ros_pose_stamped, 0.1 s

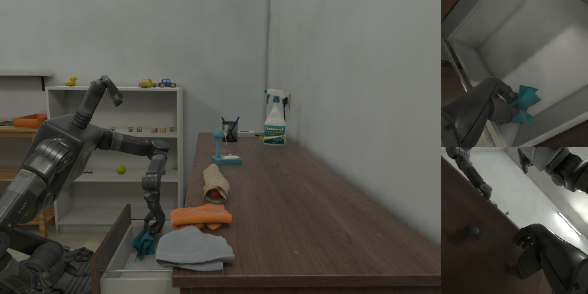R 266 -240 442, 99 -3 -14, 14 13 98, 50, tips 15 15 124, 21 79 125, 4 80 125, -13 79 122, -27 82 109. L 433 3 458, -55 2 -83, -83 3 55, 0, tips 15 -42 122, 21 -56 125, 4 -56 125, -13 -52 121, -28 -53 110. Base. Camera 662 -1463 1108, 6 98 -18, 100 -6 1
right_pose: {position: {x: 0.2662, y: -0.2400, z: 0.4415}, orientation: {x: 0.502, y: 0.562, z: 0.424, w: 0.501}}
right_gripper: {position: 0.0499}
right_thumb: {thumb_x: 0.0149, thumb_y: 0.0146, thumb_z: 0.1243}
right_index: {index_x: 0.0206, index_y: 0.0792, index_z: 0.1253}
right_middle: {middle_x: 0.0041, middle_y: 0.0798, middle_z: 0.1250}
right_ring: {ring_x: -0.0129, ring_y: 0.0794, ring_z: 0.1219}
right_little: {little_x: -0.0272, little_y: 0.0820, little_z: 0.1089}
left_pose: {position: {x: 0.4332, y: 0.0035, z: 0.4575}, orientation: {x: 0.667, y: -0.687, z: -0.207, w: 0.201}}
left_gripper: {position: 0.0000}
left_thumb: {thumb_x: 0.0151, thumb_y: -0.0417, thumb_z: 0.1224}
left_index: {index_x: 0.0206, index_y: -0.0559, index_z: 0.1251}
left_middle: {middle_x: 0.0043, middle_y: -0.0562, middle_z: 0.1248}
left_ring: {ring_x: -0.0129, ring_y: -0.0518, ring_z: 0.1213}
left_little: {little_x: -0.0276, little_y: -0.0528, little_z: 0.1095}
base: {forward: 0.0000, left: 0.0000, turn_left: 0.000}

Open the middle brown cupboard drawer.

right_pose: {position: {x: 0.2661, y: -0.2400, z: 0.4415}, orientation: {x: 0.502, y: 0.563, z: 0.424, w: 0.502}}
right_gripper: {position: 0.0500}
right_thumb: {thumb_x: 0.0142, thumb_y: 0.0142, thumb_z: 0.1242}
right_index: {index_x: 0.0206, index_y: 0.0791, index_z: 0.1253}
right_middle: {middle_x: 0.0042, middle_y: 0.0792, middle_z: 0.1251}
right_ring: {ring_x: -0.0130, ring_y: 0.0795, ring_z: 0.1220}
right_little: {little_x: -0.0271, little_y: 0.0821, little_z: 0.1089}
left_pose: {position: {x: 0.4433, y: 0.0026, z: 0.4462}, orientation: {x: 0.662, y: -0.684, z: -0.218, w: 0.215}}
left_thumb: {thumb_x: 0.0168, thumb_y: -0.0564, thumb_z: 0.1164}
left_index: {index_x: 0.0205, index_y: -0.0465, index_z: 0.1213}
left_middle: {middle_x: 0.0039, middle_y: -0.0518, middle_z: 0.1228}
left_ring: {ring_x: -0.0129, ring_y: -0.0516, ring_z: 0.1212}
left_little: {little_x: -0.0275, little_y: -0.0532, little_z: 0.1095}
